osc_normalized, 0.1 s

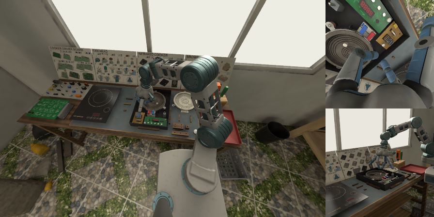R 480 331 163, -2 24 -97, 8 97 23, 15, tips 0 -18 157, 124 0 138, 0 17 157, -124 0 138. Base. Head 3 55. Camera 12 166 763, 57 3 -82, 5 -100 0

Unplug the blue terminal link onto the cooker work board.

[-0.030, -0.117, -0.059, -0.053, 0.013, 0.009, 0.79, 0.000, 0.000, 0.000, 0.000, 0.000, 0.000, 0.000, 0.000, 0.000, 0.000, 0.000, 0.000, 0.000, 0.000, 0.000, 0.000, 0.000]
